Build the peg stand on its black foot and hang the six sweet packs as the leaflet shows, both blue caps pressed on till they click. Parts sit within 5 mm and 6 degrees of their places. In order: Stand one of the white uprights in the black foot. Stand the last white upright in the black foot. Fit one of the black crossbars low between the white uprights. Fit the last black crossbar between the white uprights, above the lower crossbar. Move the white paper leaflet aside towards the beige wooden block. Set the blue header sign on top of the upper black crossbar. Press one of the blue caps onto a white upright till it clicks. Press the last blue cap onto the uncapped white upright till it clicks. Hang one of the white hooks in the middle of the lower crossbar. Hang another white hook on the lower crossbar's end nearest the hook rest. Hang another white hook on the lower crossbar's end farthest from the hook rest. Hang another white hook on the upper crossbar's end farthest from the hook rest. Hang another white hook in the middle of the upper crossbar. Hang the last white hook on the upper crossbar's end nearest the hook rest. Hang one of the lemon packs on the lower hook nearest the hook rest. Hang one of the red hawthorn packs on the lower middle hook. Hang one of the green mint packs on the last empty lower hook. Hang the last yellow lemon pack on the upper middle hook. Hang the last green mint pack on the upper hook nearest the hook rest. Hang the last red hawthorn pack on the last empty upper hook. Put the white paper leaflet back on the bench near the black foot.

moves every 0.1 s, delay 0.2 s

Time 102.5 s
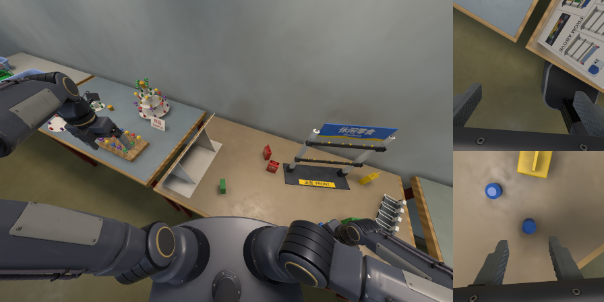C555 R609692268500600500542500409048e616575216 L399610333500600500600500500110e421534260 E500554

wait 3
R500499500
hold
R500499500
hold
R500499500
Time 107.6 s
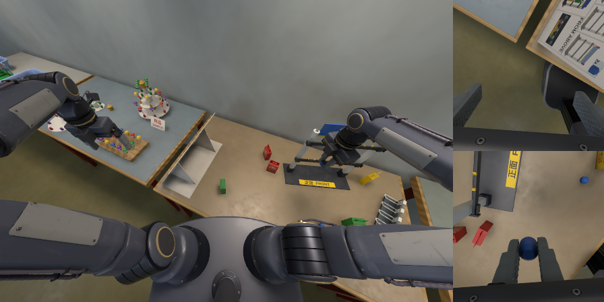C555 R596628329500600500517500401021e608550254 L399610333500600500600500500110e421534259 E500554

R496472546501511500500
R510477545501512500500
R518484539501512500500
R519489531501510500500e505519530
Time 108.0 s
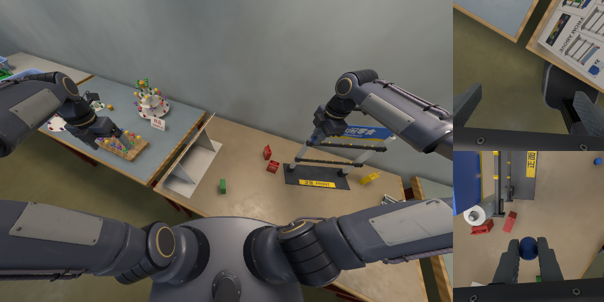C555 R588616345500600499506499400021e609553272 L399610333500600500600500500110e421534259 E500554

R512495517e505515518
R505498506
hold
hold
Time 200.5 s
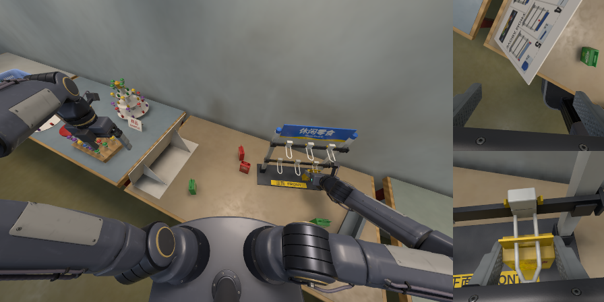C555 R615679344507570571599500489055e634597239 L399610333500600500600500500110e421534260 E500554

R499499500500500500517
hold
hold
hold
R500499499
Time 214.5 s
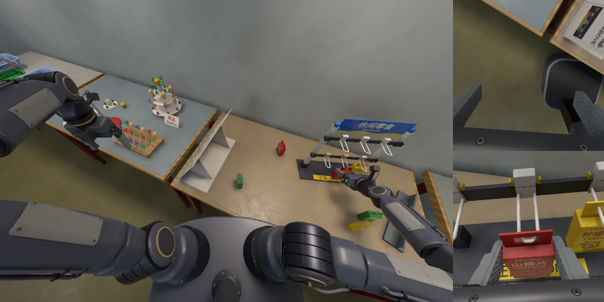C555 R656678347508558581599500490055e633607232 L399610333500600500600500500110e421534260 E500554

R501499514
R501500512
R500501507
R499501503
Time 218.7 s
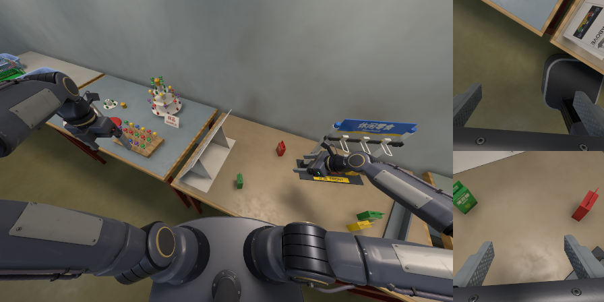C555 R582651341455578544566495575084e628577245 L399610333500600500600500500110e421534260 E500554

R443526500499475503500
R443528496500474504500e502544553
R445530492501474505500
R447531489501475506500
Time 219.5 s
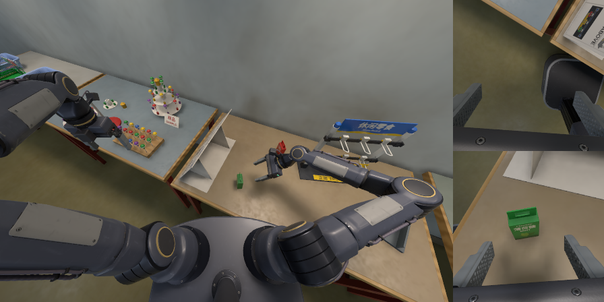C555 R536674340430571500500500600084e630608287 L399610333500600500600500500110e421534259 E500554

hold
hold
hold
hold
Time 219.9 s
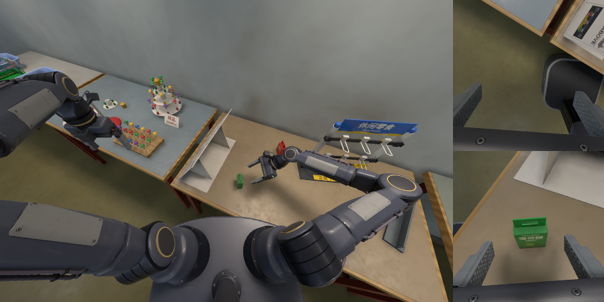C555 R532676339429570495492500600084e628612291 L399610332500600500600500500110e421534259 E500554

hold
R501500500
hold
R501500499
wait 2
R497504499
R493509500500500499497
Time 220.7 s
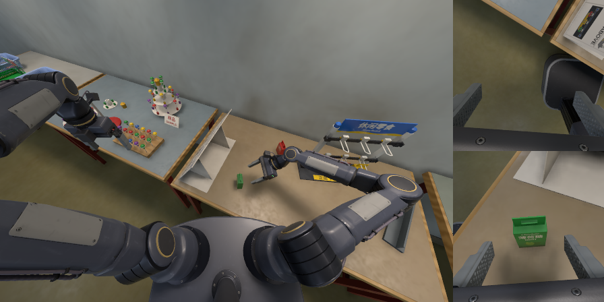C555 R532677339429570495493500600084e628612291 L399610333500600500600500500110e421534259 E500554

R488515500
R484518499501501499500
R481519498501501499497
R481518497e490514515
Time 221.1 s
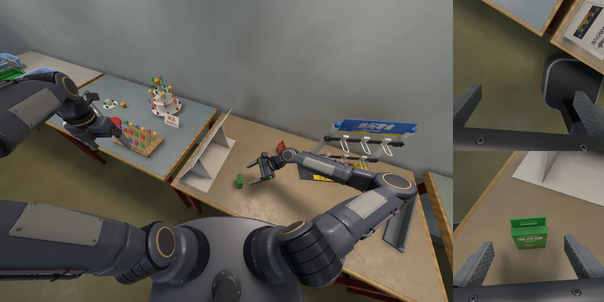C555 R530680340429570495492500600082e627613294 L399610333500600500600500500110e421534259 E500554

R483517498500500500497e490515514
R485516498
R489511499500500500497
R493506499
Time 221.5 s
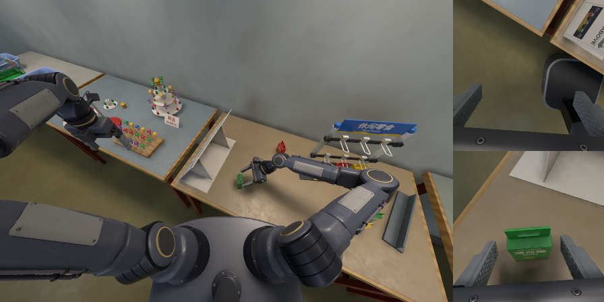C555 R522688339430571495493500600076e623619300 L399611332500600500600500500110e421534259 E500554

R497503499500500500497
hold
R500499499500500500497
R500499499
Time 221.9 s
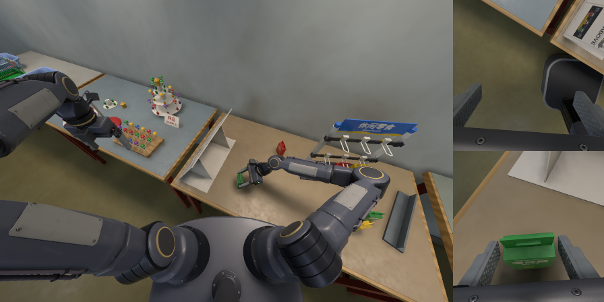C555 R519692339429571495493500600070e621620303 L399610332500600500600500500110e421534259 E500554

R500499499500500500497
hold
R500499499500500500497
hold
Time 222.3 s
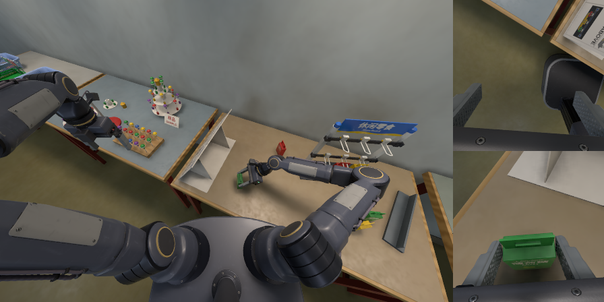C555 R519692339429571495493500600064e621620303 L399610332500600500600500500110e421534259 E500554

R500499499501500500497
hold
R500500499500500500497
hold
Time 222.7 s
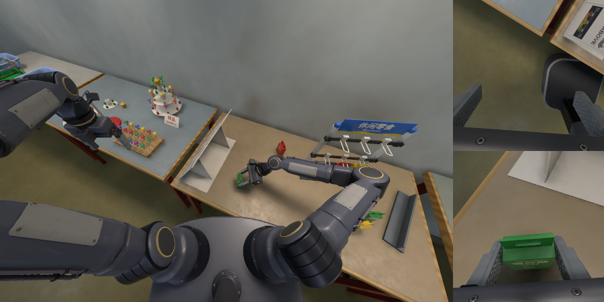C555 R519692339429571495493500600058e621620303 L399610332500600500600500500110e421534259 E500554

R500500500500500500497
hold
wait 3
R500496499
R500491499
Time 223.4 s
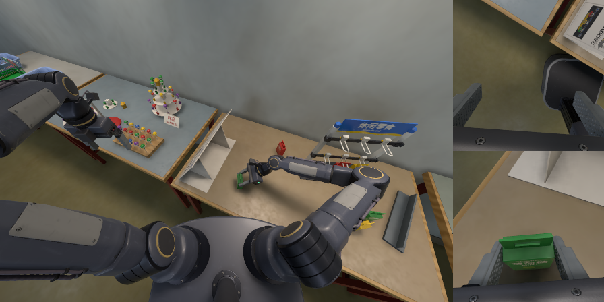C555 R519692339429571495493500600055e621620303 L399610333500600500600500500110e421534259 E500554

R501482499500501500500
R507478499500503499500
R524481499499511496500
R543487499498521493500
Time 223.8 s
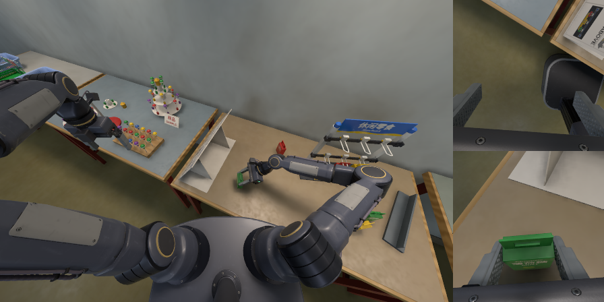C555 R519688339429571496494500600055e622617302 L399610332500600500600500500110e421534259 E500554

R558493498497528492500e516450459
R565497497497531492500e511449456
R568498497498531493500e506451456
R568497496499531494500e500453459
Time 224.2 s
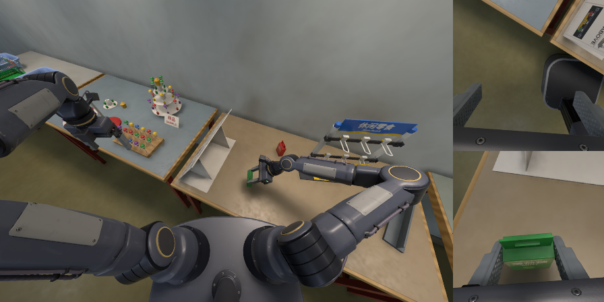C555 R534682339437576511520502598055e627600291 L399610332500600500600500500110e421534259 E500554

R568497495499531495500e497459460
R567497495500530496500e494466463
R567497496502529498500e494474466
R569496498504529499500e495479468
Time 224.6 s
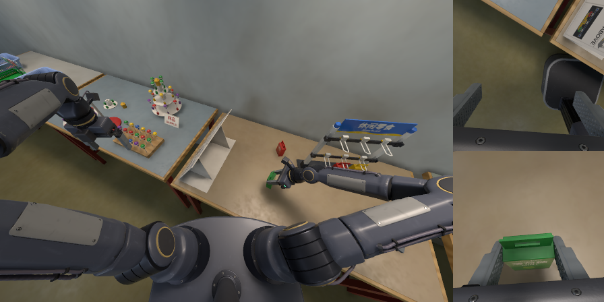C555 R559682337452581532556501583055e628581273 L399610333500600500600500500110e421535259 E500554

R569496500505529499500e497487471
R568496501505528500500e497493475
R569495503506529502500e499497478
R570494505507529502500e500500483
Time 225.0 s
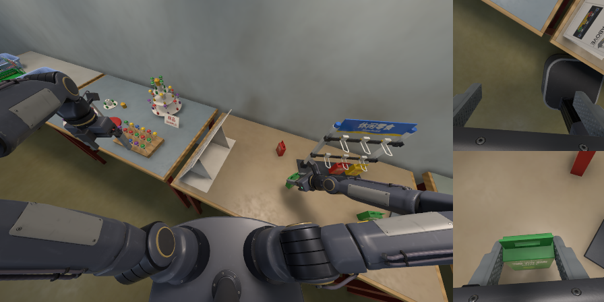C555 R591680337474581553588497548055e626573260 L399610333500600500600500500110e421534260 E500554

R567495506508527502500e502504488
R561496506508524502500
R546496505506519502500
R529497503504513502500
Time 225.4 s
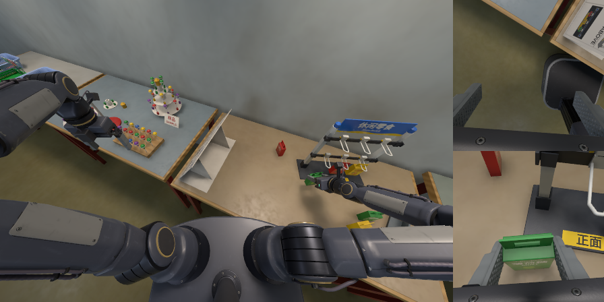C555 R619678339496575567600497509055e626573252 L399610333500600500600500500110e421534260 E500554

R514497501
R504499499501502500500
hold
hold
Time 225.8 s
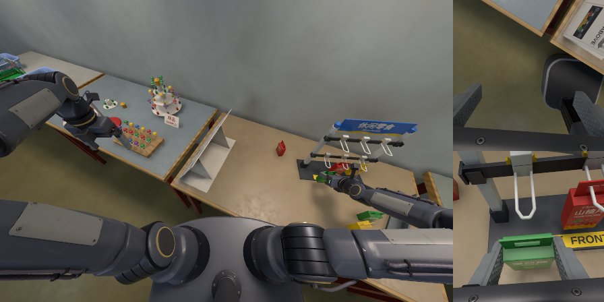C555 R633678340508570571599500489055e627575250 L399610333500600500600500500110e421534259 E500554

hold
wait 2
R498499499
hold
hold
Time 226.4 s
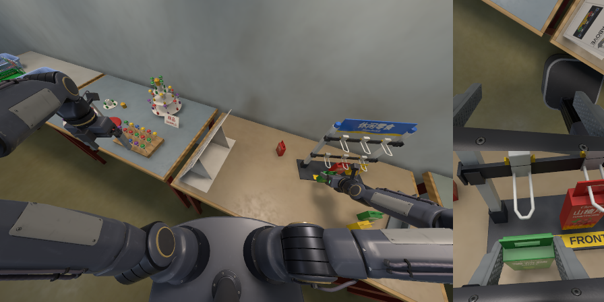C555 R633678340508570571599499489055e627575251 L399610333500600500600500500110e421534260 E500554

hold
R500500503
R501500507
R501501511499499500500
R501501514
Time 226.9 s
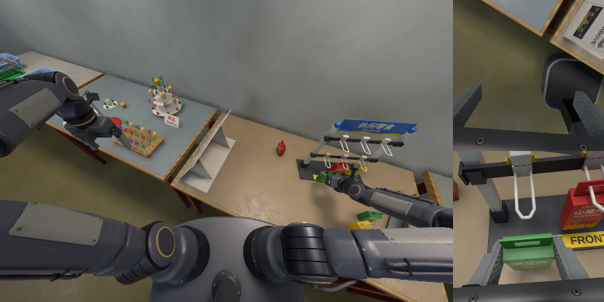C555 R633678341508570571599499489055e627574252 L399610333500600500600500500110e421534260 E500554

R501500515
R501499515
R501500514
R501500514
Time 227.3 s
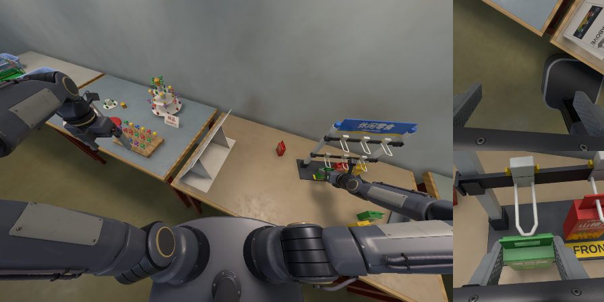C555 R634678346508571570599499490055e627575257 L399610333500600500600500500110e421534259 E500554

R501500516
R501499515
R501500511
R501500506
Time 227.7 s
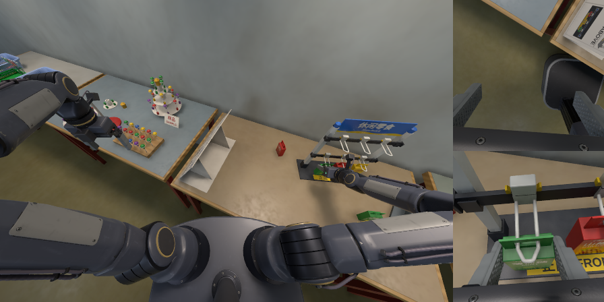C555 R634679352508571570599499490055e628576262 L399610333500600500600500500110e421534259 E500554

R500500502
hold
hold
hold
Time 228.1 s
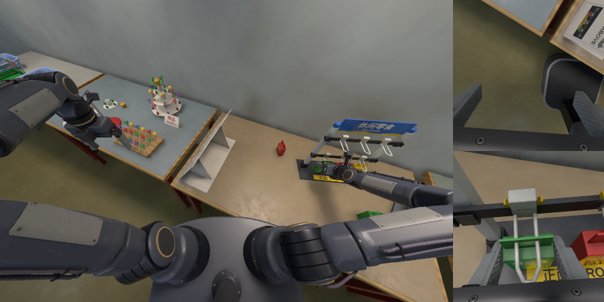C555 R635679356508571570599499490055e628577265 L399610333500600500600500500110e421534259 E500554

R500500499500500500517
hold
hold
hold
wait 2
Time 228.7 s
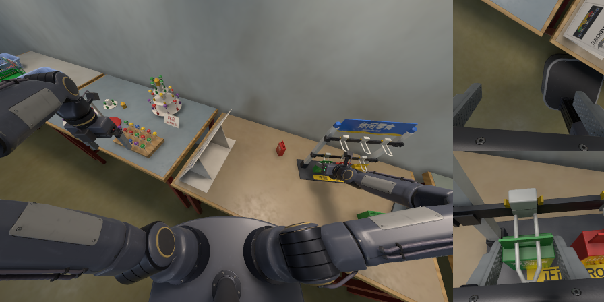C555 R635679356508571570599500490065e628577265 L399610333500600500600500500110e421534259 E500554

R499498499
R499495496
R498490491
R498483483
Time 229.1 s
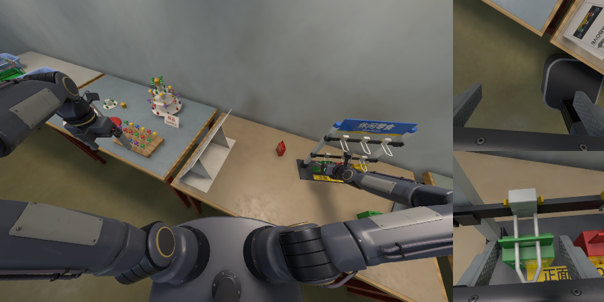C555 R635679356508571570599499490072e628577265 L399610333500600500600500500110e421534259 E500554

R498478476
R501478469499499500500
R505481462498498500512
R511490454495496500500
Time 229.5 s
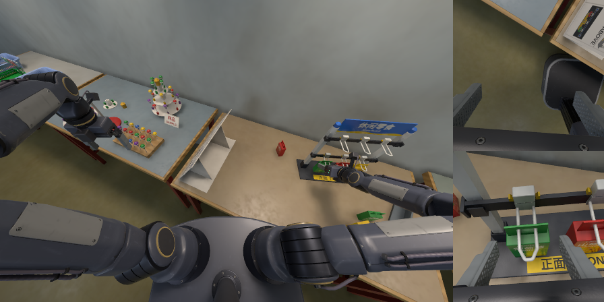C555 R634672349508571570599499490072e626573258 L399610333500600500600500500110e421534259 E500554

R517497445493495500500
R522502441493494500500
R524504437492493500500
R523505438492493500500
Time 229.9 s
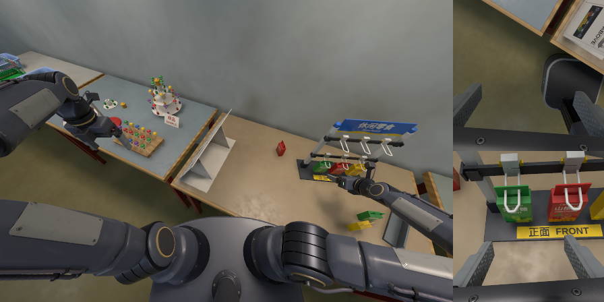C555 R639669329504576565600498495084e625576234 L399610333500600500600500500110e421534260 E500554

R522505439491493500500e484504468
R519505446492494500500e485477494
R517503452493495500500e488462513
R518502455494495499500e490465517
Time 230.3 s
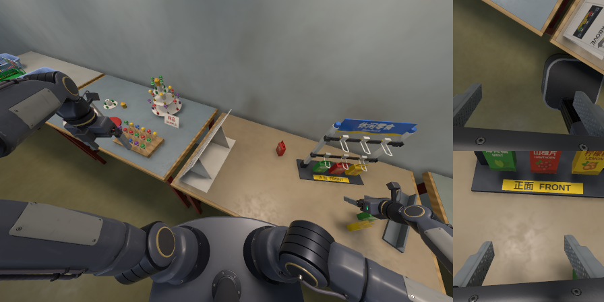C555 R649671305498583555600499506084e619584213 L399610333500600500600500500110e421534260 E500554

R519502452493494499500e493476513
R518503452493494499500e495485509
R513502462495496500500e498492505
R508502476496498500500e499497503
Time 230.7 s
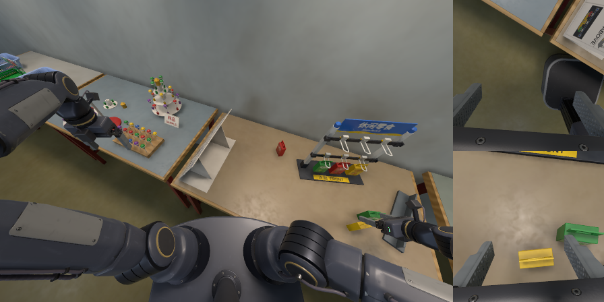C555 R657672285495588547599499513084e615571218 L399610333500600500600500500110e421535260 E500554

R504501490e500499502
Re500499501
hold
R499499500
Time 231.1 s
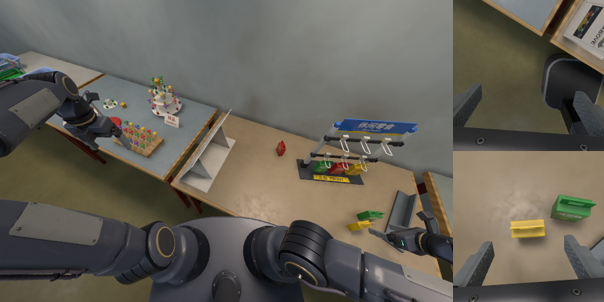C555 R660673276494590543599499516084e614569219 L399610333500600500600500500110e421534260 E500554

R499501500
R498506500
R497512501500501500497e505503507
R497519505499501500500e509504512
R498523508e512508513
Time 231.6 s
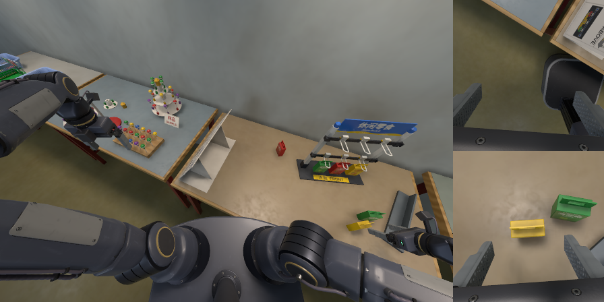C555 R660674276494590543599499516084e615569219 L399610333500600500600500500110e421534260 E500554

R498525510e513513509
R498524510500500500497
R497523510
R498519509500500500497
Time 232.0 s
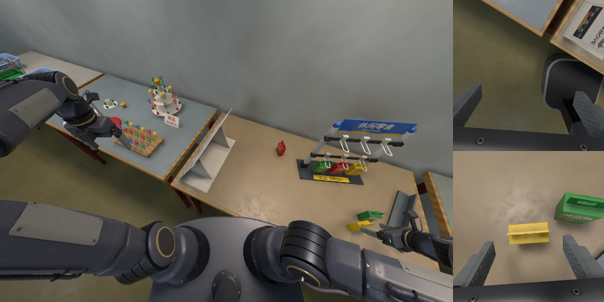C555 R659683279494591542599500515081e619573223 L399610333500600500600500500110e421534260 E500554

R498514507
R499508504500500499497
hold
R499500500500500500497
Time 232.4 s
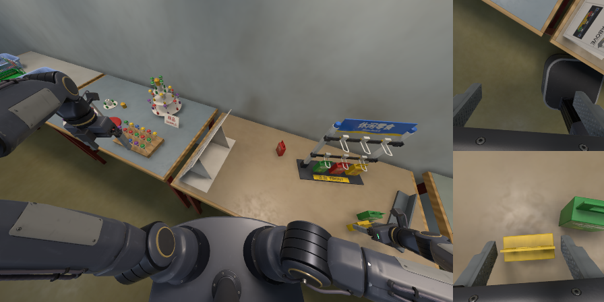C555 R658691283494591542599500515076e623579225 L399610333500600500600500500110e421534260 E500554

hold
R500499499500500500497
hold
R500499500500500500497
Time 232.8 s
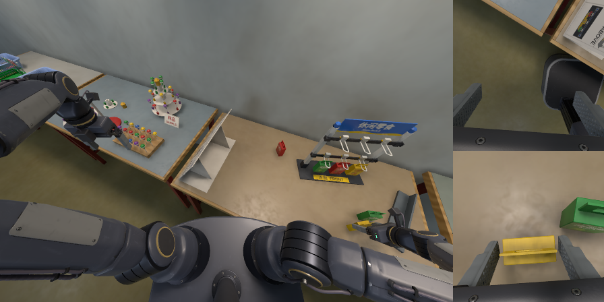C555 R658692283494591542599500515070e624579226 L399610333500600500600500500110e421534260 E500554

hold
R499500500500500500497
hold
R499499499500500500497
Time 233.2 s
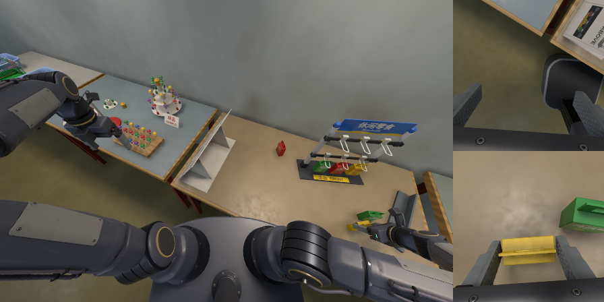C555 R658692283494591542599500515064e624579226 L399610333500600500600500500110e421534260 E500554

hold
R500499500500500500497
hold
R499500500500500500497
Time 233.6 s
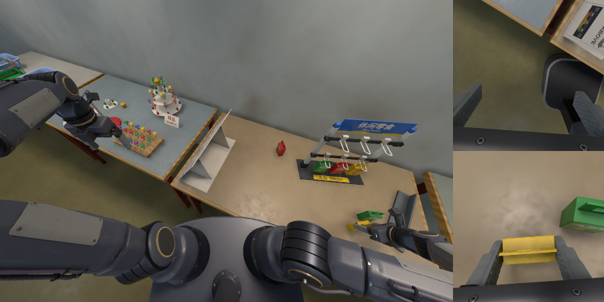C555 R658692283494591542599500515058e624579226 L399610333500600500600500500110e421534260 E500554

hold
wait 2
R499496499
R499490499
R500481500
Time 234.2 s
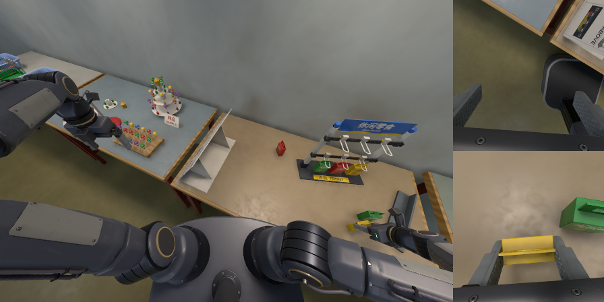C555 R658692283494591542599500515055e624579226 L399610333500600500600500500110e421534260 E500554

R499474504500501500500
R494465516500503500500
R488459530500505500500
R486456541500506499500
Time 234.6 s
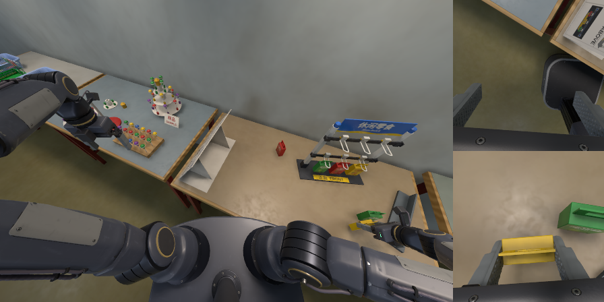C555 R658686284494591542599500515055e621574226 L399610333500600500600500500110e421534260 E500554

R488455546500507500500
R492456548501507500500
R497456550501507500500
R500459549500507500500
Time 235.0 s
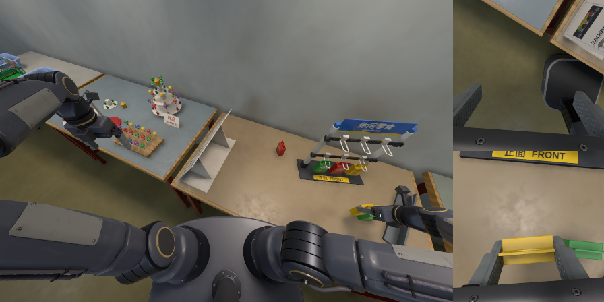C555 R653669299498591542600499506055e615560236 L399610333500600500600500500110e421534260 E500554

R503459551500506500500
R505460552501506500500
R506463549501506500500
R505472538501505500500
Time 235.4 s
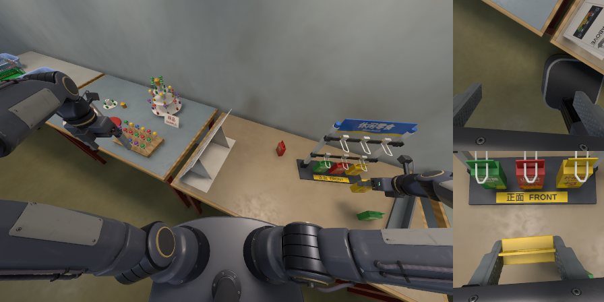C555 R653651320502591542600499497055e609551249 L399610333500600500600500500110e421534260 E500554

R504480526
R503491511
R501496504
R499499499500501500500
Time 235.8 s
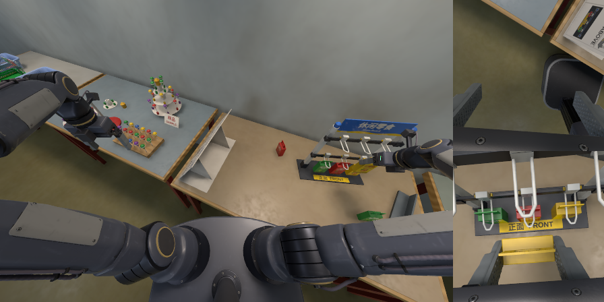C555 R655640335505590543600500490055e609551257 L399610333500600500600500500110e421534259 E500554

hold
hold
hold
hold
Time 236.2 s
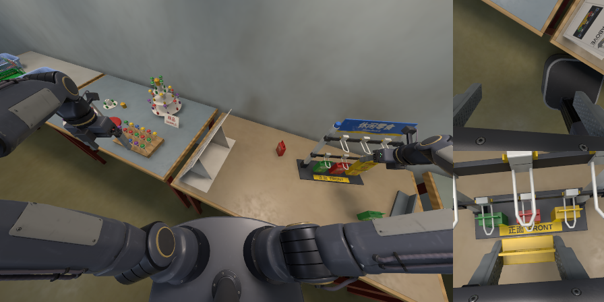C555 R655639337505590543599500489055e609551257 L399610333500600500600500500110e421534259 E500554

R500500499
R500500498
hold
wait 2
R500500501
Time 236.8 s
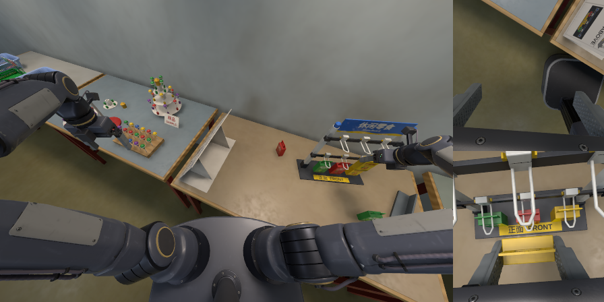C555 R656639337505590543599500489055e609551257 L399610333500600500600500500110e421534259 E500554

R500502503
R500505507
R500507510
R500507512
R500505513
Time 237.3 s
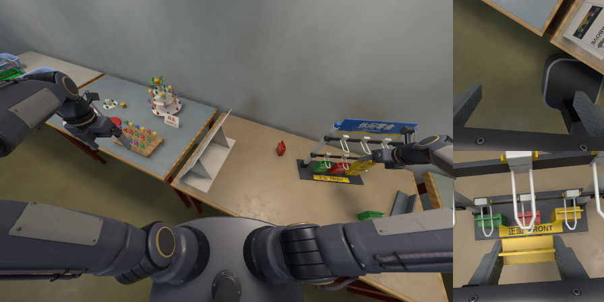C555 R656640339505590543599500489055e610552258 L399610333500600500600500500110e421534259 E500554

R501502513
R501501512
R501501513
R501500513
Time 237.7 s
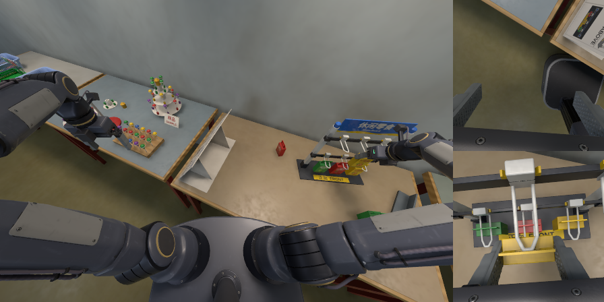C555 R656643344505590543599500489055e613555262 L399610333500600500600500500110e421534259 E500554

R501500514e507509508
R501500513
R501501510
R500501505
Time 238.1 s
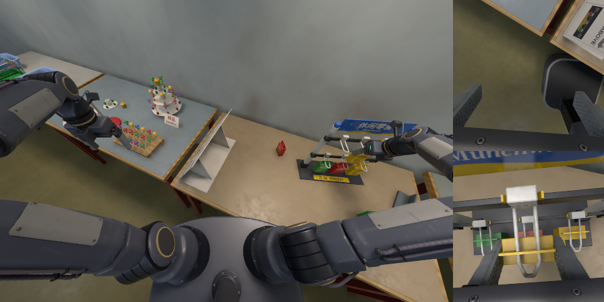C555 R657644350505590542599500489055e615558265 L399610333500600500600500500110e421534259 E500554

hold
hold
R499499499
hold
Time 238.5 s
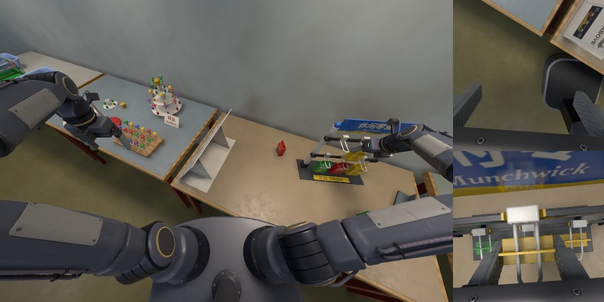C555 R657644353505590543599500489055e616560267 L399610333500600500600500500110e421534259 E500554

hold
hold
R500499499499500500517
hold
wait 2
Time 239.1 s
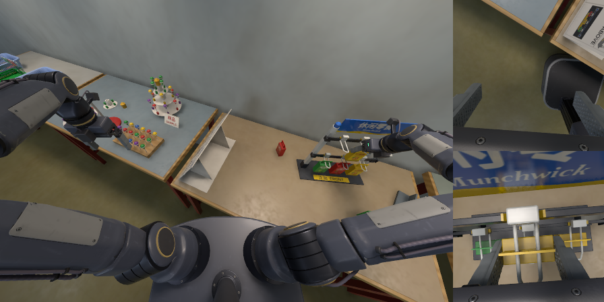C555 R657644353505591542599500489055e616560268 L399610333500600500600500500110e421534259 E500554

hold
hold
R499496498
R498492496
